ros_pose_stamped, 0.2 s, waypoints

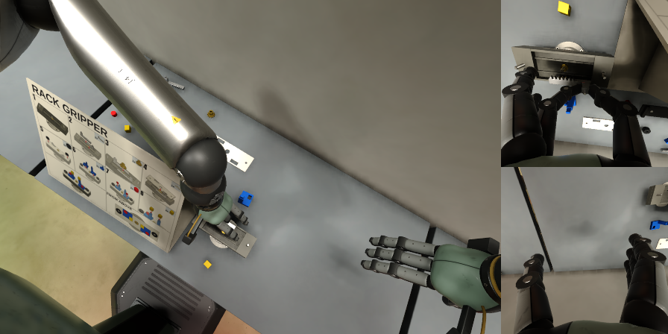R 425 -417 1153, -1 0 -100, 0 100 0, 126, tips 0 -75 145, 23 74 147, 0 74 147, -23 74 147. L 363 -44 948, 0 -7 -100, 0 100 -7, 6, tips 0 14 144, 23 -78 145, 0 -9 146, -23 -78 145. Base. Camera 274 -121 1582, 37 10 -93, 51 -85 11
right_pose: {position: {x: 0.4248, y: -0.4174, z: 1.1530}, orientation: {x: 0.001, y: -1.000, z: 0.000, w: 0.006}}
right_gripper: {position: 0.1261}
right_thumb: {thumb_x: 0.0000, thumb_y: -0.0753, thumb_z: 0.1451}
right_index: {index_x: 0.0230, index_y: 0.0737, index_z: 0.1467}
right_middle: {middle_x: 0.0000, middle_y: 0.0737, middle_z: 0.1467}
right_ring: {ring_x: -0.0230, ring_y: 0.0737, ring_z: 0.1467}
left_pose: {position: {x: 0.3629, y: -0.0440, z: 0.9478}, orientation: {x: 0.001, y: -0.999, z: 0.035, w: 0.000}}
left_gripper: {position: 0.0057}
left_thumb: {thumb_x: 0.0000, thumb_y: 0.0140, thumb_z: 0.1443}
left_index: {index_x: 0.0230, index_y: -0.0776, index_z: 0.1454}
left_middle: {middle_x: 0.0000, middle_y: -0.0093, middle_z: 0.1465}
left_ring: {ring_x: -0.0230, ring_y: -0.0783, ring_z: 0.1449}
base: {forward: 0.0000, left: 0.0000, turn_left: 0.000}

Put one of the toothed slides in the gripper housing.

right_pose: {position: {x: 0.4243, y: -0.4185, z: 1.1527}, orientation: {x: 0.000, y: -1.000, z: 0.000, w: 0.005}}
right_index: {index_x: 0.0230, index_y: 0.0736, index_z: 0.1468}
right_middle: {middle_x: 0.0000, middle_y: 0.0736, middle_z: 0.1468}
right_ring: {ring_x: -0.0230, ring_y: 0.0736, ring_z: 0.1468}
left_pose: {position: {x: 0.3631, y: -0.0429, z: 0.9451}, orientation: {x: 0.003, y: -0.999, z: 0.037, w: 0.000}}
left_gripper: {position: 0.0000}
left_thumb: {thumb_x: 0.0000, thumb_y: -0.0036, thumb_z: 0.1365}
left_index: {index_x: 0.0230, index_y: -0.0773, index_z: 0.1456}
left_middle: {middle_x: 0.0000, middle_y: 0.0178, middle_z: 0.1309}
left_ring: {ring_x: -0.0230, ring_y: -0.0780, ring_z: 0.1450}
base: {forward: -0.0001, left: 0.0002, turn_left: 0.000}
